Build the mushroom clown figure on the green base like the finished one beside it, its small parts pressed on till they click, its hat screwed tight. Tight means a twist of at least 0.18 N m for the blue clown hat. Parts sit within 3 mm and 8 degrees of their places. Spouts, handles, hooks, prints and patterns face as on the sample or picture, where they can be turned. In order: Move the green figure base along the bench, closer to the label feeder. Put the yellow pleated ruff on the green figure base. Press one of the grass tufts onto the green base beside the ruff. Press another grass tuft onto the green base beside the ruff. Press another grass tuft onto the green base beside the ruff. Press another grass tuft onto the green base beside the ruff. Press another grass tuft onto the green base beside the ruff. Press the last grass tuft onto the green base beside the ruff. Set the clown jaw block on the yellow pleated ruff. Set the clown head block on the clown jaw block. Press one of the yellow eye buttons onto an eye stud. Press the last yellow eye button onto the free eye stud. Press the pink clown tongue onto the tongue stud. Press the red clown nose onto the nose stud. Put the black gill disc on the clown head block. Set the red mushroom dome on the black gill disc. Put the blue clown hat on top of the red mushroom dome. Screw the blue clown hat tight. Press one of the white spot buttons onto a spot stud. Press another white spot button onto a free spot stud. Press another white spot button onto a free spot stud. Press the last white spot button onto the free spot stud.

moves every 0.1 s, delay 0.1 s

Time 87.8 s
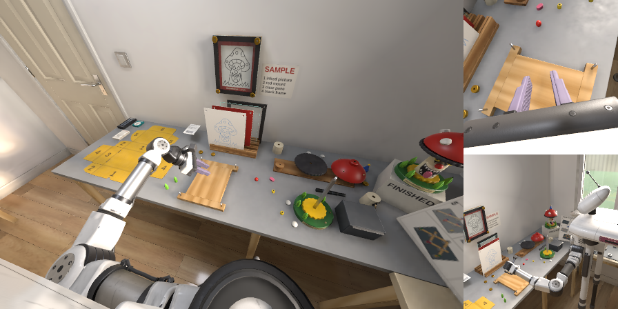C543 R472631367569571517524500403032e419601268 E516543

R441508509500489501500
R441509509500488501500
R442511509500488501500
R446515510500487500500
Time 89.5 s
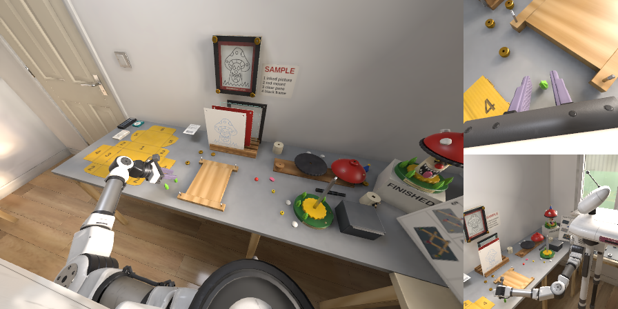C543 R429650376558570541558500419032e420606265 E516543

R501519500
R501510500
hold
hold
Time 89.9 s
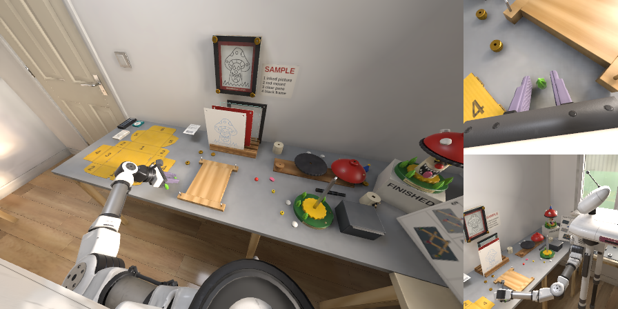C543 R429657377558571541558500419032e422610266 E516543

hold
R499499500500500500468
hold
hold
hold
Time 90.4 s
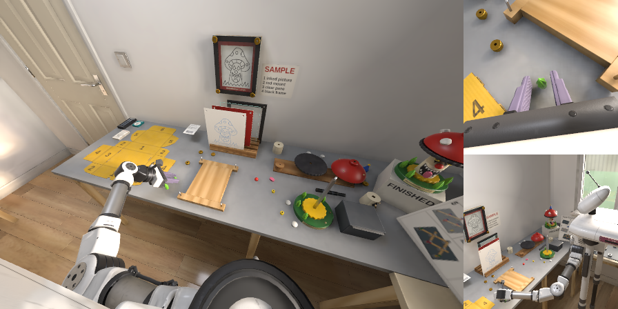C543 R429657377558571541558500419032e422610266 E516543

hold
hold
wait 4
E492500
E469500
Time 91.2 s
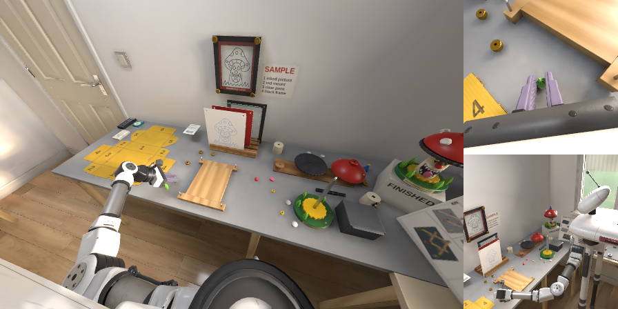C543 R429657377558571541558500419016e422610266 E516543

E436500
E401500
E375500
E365500
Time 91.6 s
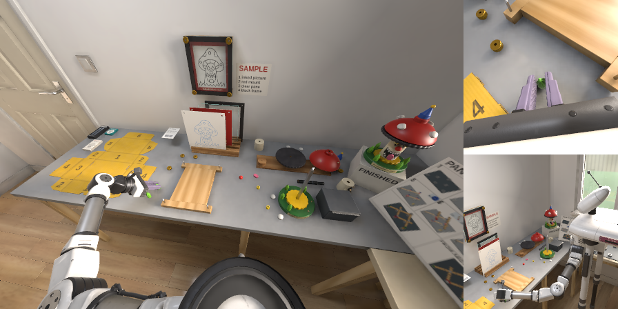C543 R402657361549571551572500431016e416610251 E505543

E373500
E398500
E435500
hold
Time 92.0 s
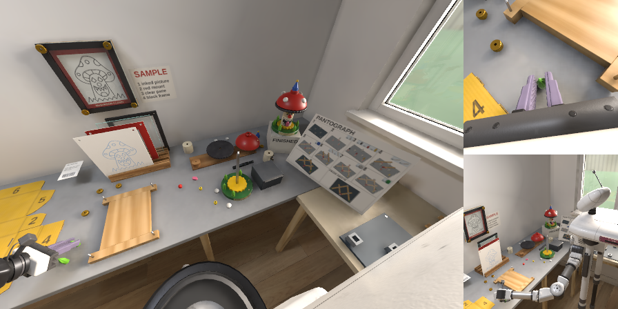C543 R353657303521571568596500471016e415610211 E478543

hold
hold
hold
hold
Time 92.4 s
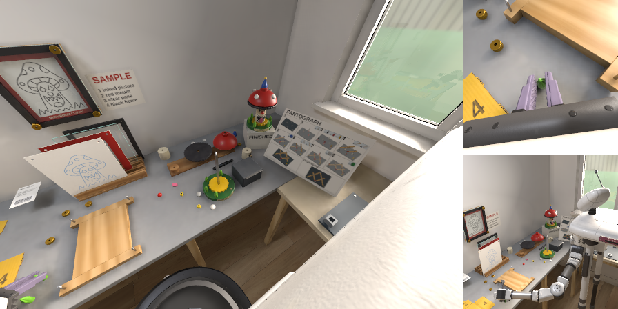C543 R343657278509571570599500488016e419610197 E468543

hold
R500490501499499500500
R502479501497498498500
R508468503494496495500
R517465505490494491500
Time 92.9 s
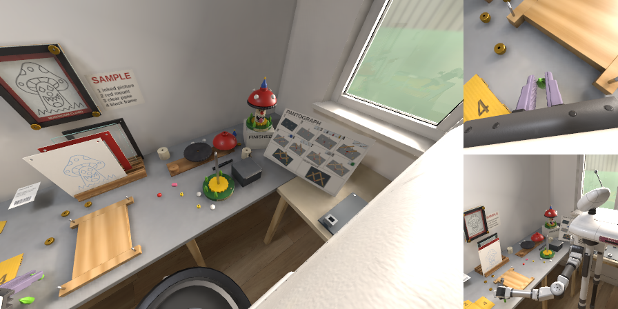C543 R343652278509572569599498490016e419608197 E468543

R528465511487493490500
R538469515486493490500
R545475519486494491500
R548480520486495492500
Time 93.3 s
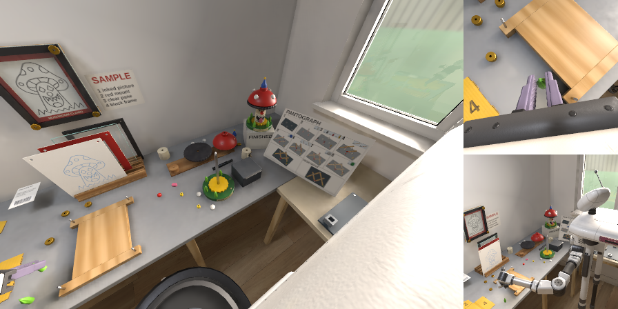C543 R355639283512582556599485501016e417596192 E468543

R550484521487495494500
R550487521487495496500
R550489521487496498500
R550491522487496499500
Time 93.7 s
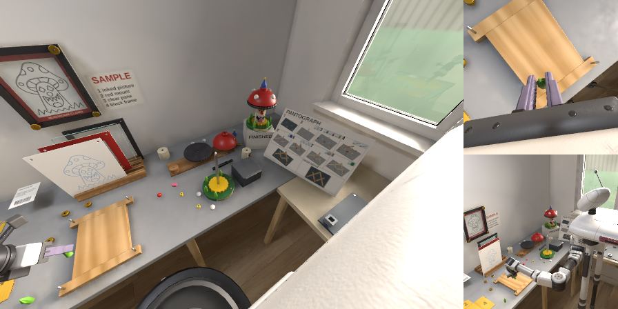C543 R375633291515590541597479511016e417584191 E468543

R551493523488496500500
R550493523489496502500
R550494523490497504500
R549495523491497505500
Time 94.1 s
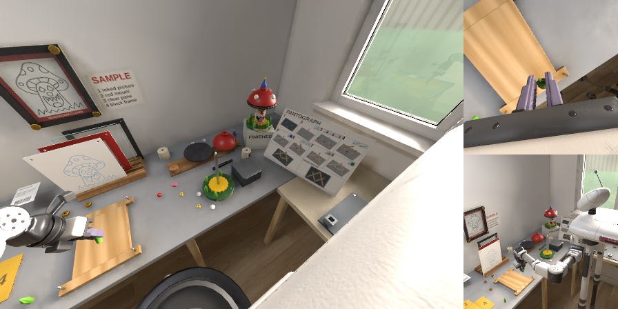C543 R396630299511596526597484519016e413572196 E468543

R550497523492497506500
R550497523493498506500
R549497524494498507500
R549498525495498508500
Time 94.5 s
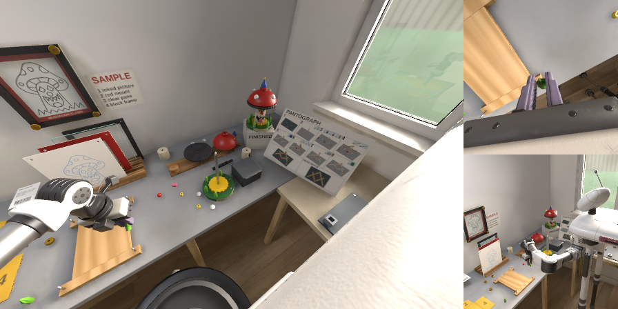C543 R413629307503599517597493524016e409561207 E468543

R549499525496498509500
R549499525497498509500
R549499526499497509500e494485563
R549500527501497509500e494502567
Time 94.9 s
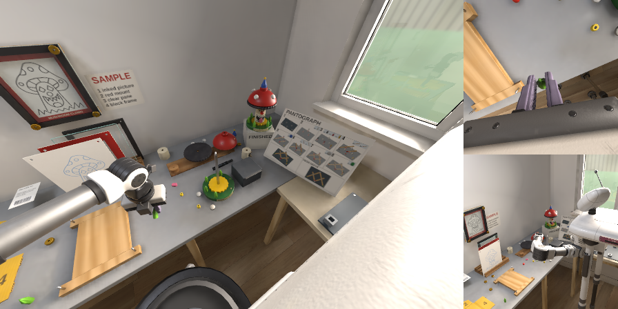C543 R433628316491599510596506526016e405551228 E468543

R550501527502497509500e497506570
R550501527504496509500e506500574
R549501527505495508500
R549502527506493508500
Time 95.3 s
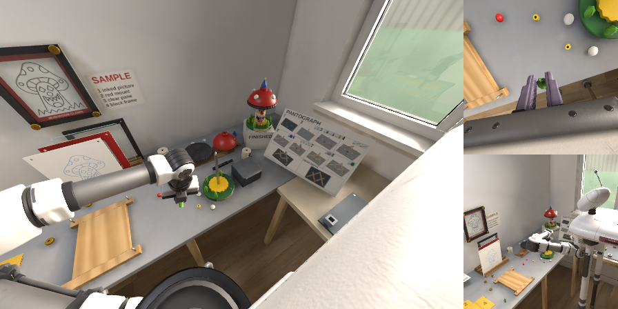C543 R455629328476596513593519532016e405551256 E468543

R549504527507491507500
R549505528509490507500
R549506527510488506500
R548506527511487505500
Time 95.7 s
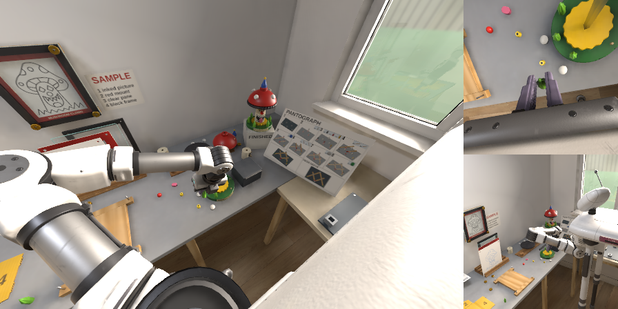C543 R475630338465592519586524545016e416549286 E468543

R545508525511485505500
R541509523512485504500
R536510521512484504500
R531511519512484504500e545507535
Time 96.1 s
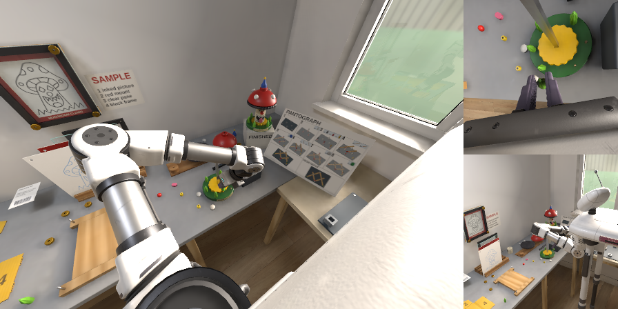C543 R492633348455586524573520565016e434552310 E468543

R526512516511484504500e544507530
R523513514511485504500
R518514512511485504500
R513515510511484504500
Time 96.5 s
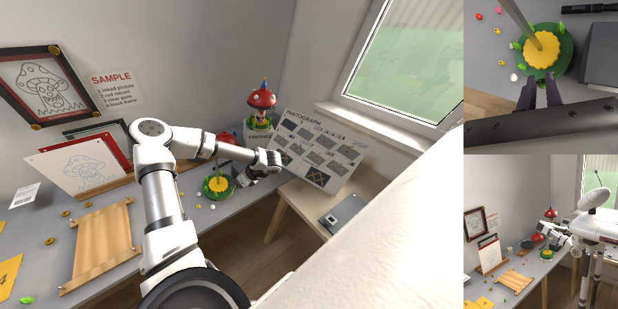C543 R502639354445579526556513582016e452555322 E468543

R508515508511485504500
R505515505510486504500e525510511
R501513503508489503500e519504507
R500509502505492502500
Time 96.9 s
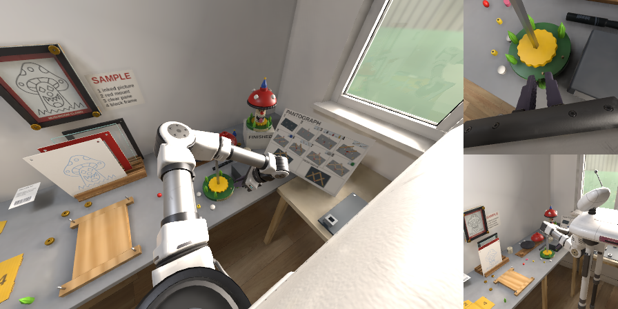C543 R506645357435572524538503593016e463561328 E468543

R499505501
hold
hold
hold
R491503502
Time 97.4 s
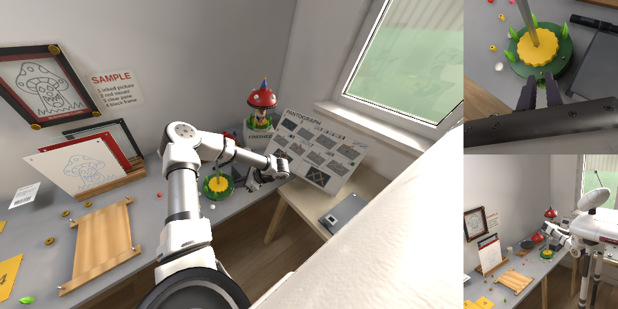C543 R505646357433571523533500594016e466562329 E468543

R483505504501500499500
R480507505
R484506505
R490506503
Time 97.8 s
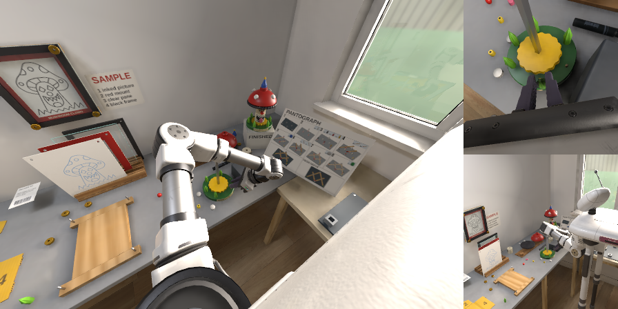C543 R500648359434571524533499594016e462562328 E468543

R496506501
R500507500
R501507500
R500507500
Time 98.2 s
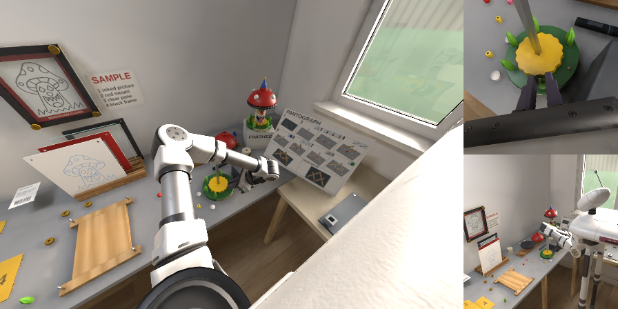C543 R498651360434571524533499594016e461563328 E468543

R499508500
R499509500
R499511500
R499510500499500499500
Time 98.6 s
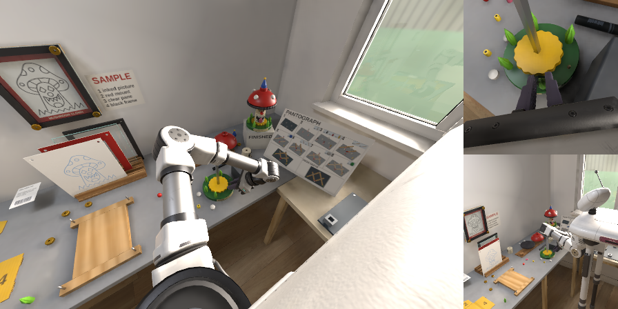C542 R498652360433570524533499594016e461565329 E468543

hold
R499508500
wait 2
R499505500
R499503500
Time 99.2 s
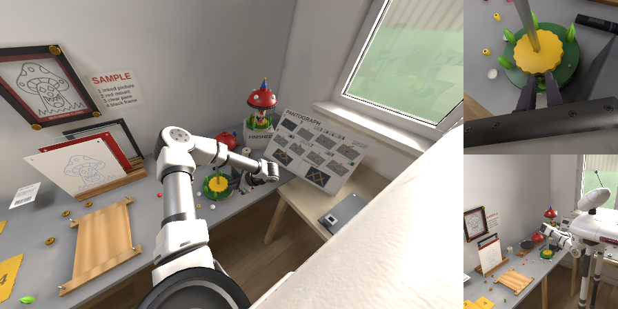C542 R498653360433570524533499594016e462565329 E468543

R499500500
R499498500
hold
hold
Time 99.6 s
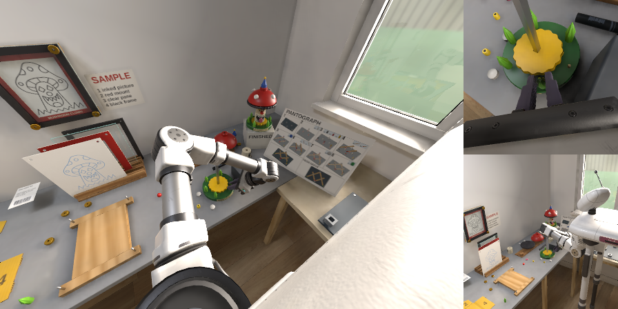C543 R498653359434572524533499594016e461565328 E468543

R499498500500500500510
R499498500500500500509
hold
hold
R501500500
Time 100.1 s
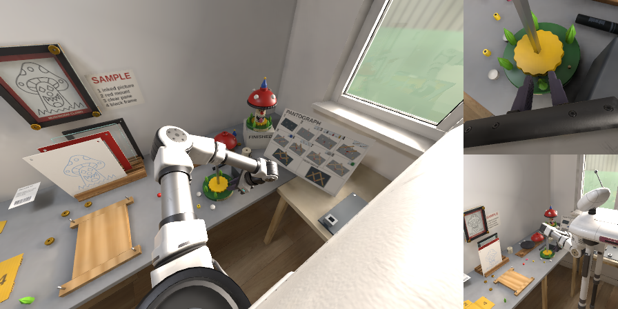C543 R498652360435572524533499594026e460564328 E468543

hold
hold
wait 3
E508500
E531500
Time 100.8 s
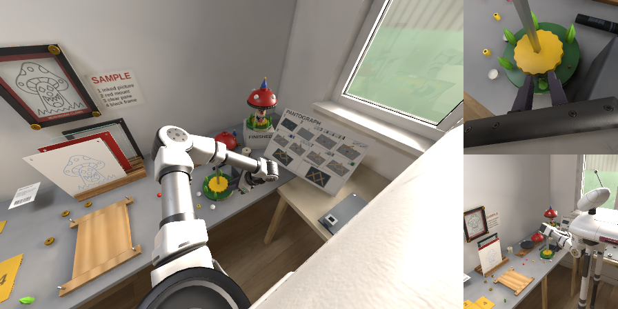C543 R498652360435572524533499594025e461564328 E468543

E565500
E600500
E626500
E636500
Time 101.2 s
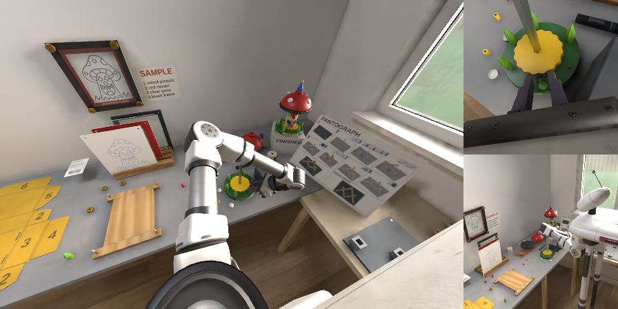C543 R523652357440572536551499586025e480564333 E480543

E629500
E605500
E568500
hold
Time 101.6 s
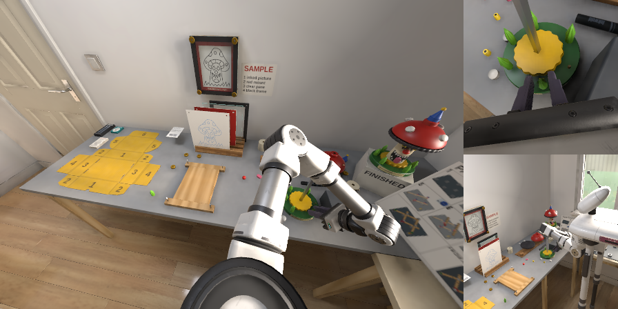C543 R589652324469572562589499545025e540564327 E512543

hold
hold
hold
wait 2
R502490495500500500507
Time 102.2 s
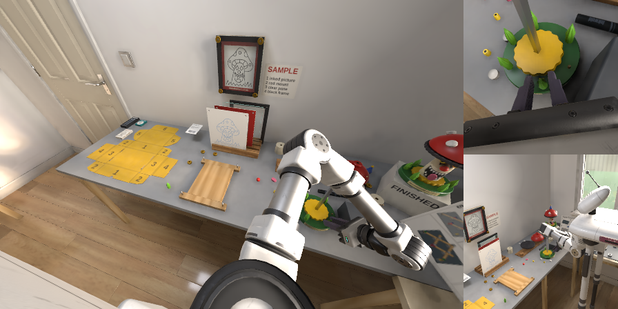C543 R596652316474572565592499538025e548564323 E517543

R504480490
R506470485
R503468485500501500500
R490467491499503499500
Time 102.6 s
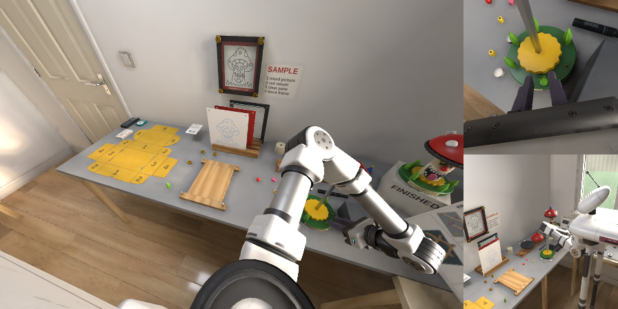C543 R597646313474572565592499538029e548561322 E517543

R472470499498505499500
R456476507498504500500
R448484512499502502500
R445489516499499504500
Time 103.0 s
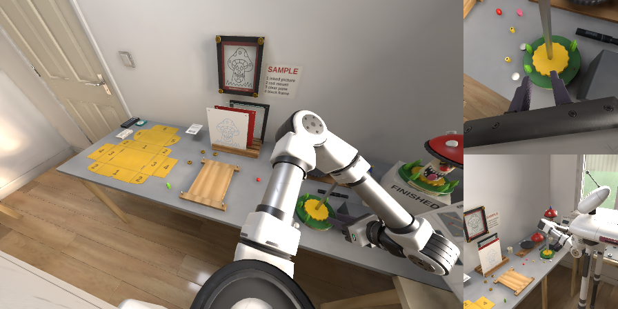C543 R588634312479573565594499533032e538551325 E517543

R444492518499497505500
R443494518499495505500
R442495518500494505500
R442496518500492505500e445501505
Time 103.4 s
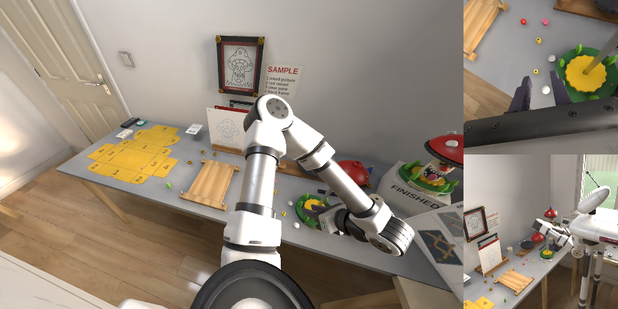C543 R566630319473573563593504535032e518544328 E517543

R442497519500491505500e444505503
R441498519499489505500
R442498519500488505500
R442498518500486504500
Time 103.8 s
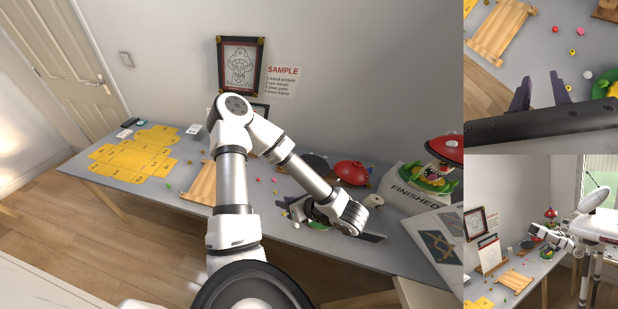C543 R543629326461571559588510546032e496543328 E517543

R442499518499485504500e452495485
R442500518498484503500e444509486
R442501517498483501500e444511482
R442502517499481500500
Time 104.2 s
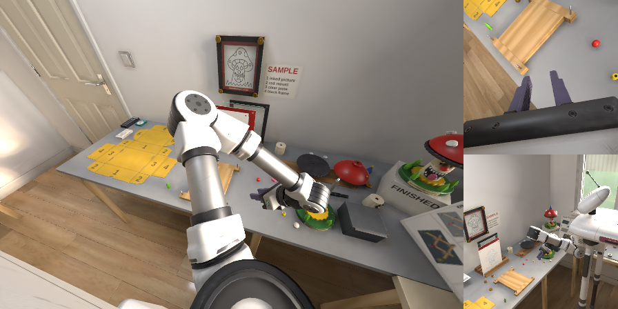C543 R520628334447569549577515562032e475542323 E517543

R443502517500481499500
R444502517501481499500
R443502517501481499500
R443503517502481499500
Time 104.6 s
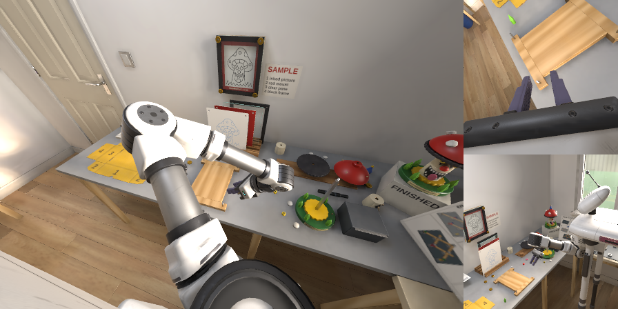C543 R500629340438570535561515578032e457542313 E517543

R444503518503481500500
R444504518503482500500
R445504518503483501500
R445505517503484501500e474519483
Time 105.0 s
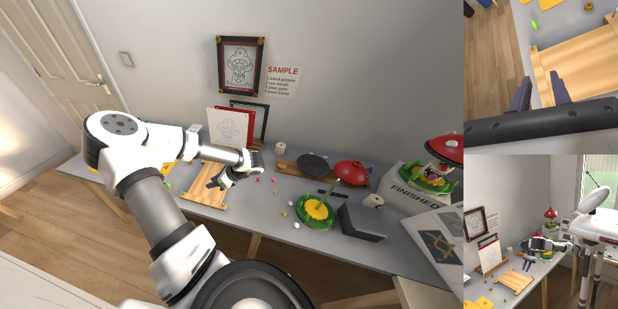C543 R478630347431570519538512592032e446543305 E517543

R445505517504484501500e475523485
R444507517504485500500
R445507518504486501500
R446509518504486501500
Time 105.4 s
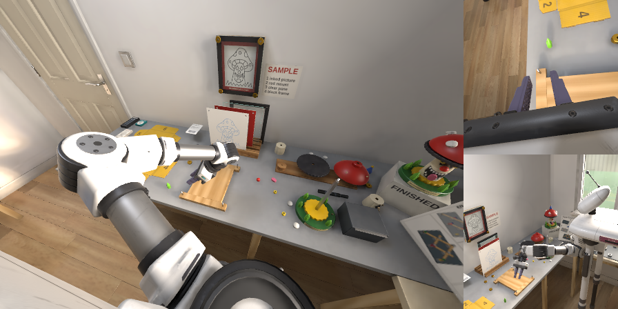C543 R453633356428569504514508599032e437550299 E517543

R447511518504486500500
R449513517505488500500
R454514515505490500500
R466515511503493499500
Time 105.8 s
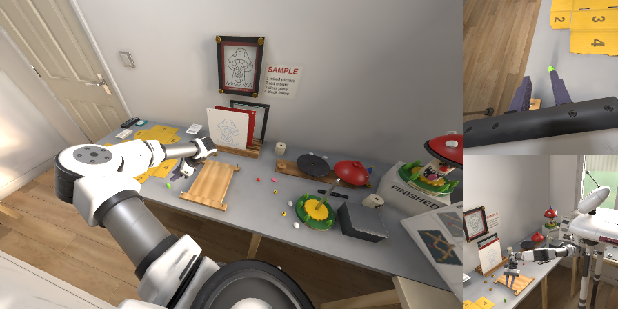C543 R432637363428569494494503600032e434555297 E517543

R478515507501495498500
R490510503
hold
hold
